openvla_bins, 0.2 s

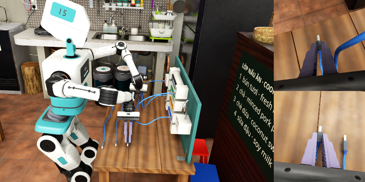R -52 287 1344, -2 99 -16, -100 -2 5, 12. L 24 44 1843, 8 48 87, 98 11 -15, 11. Base. Camera 885, 4 -90 -44

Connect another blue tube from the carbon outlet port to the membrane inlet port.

121 113 123 126 113 104 0 117 113 123 128 143 132 0 128 128 128
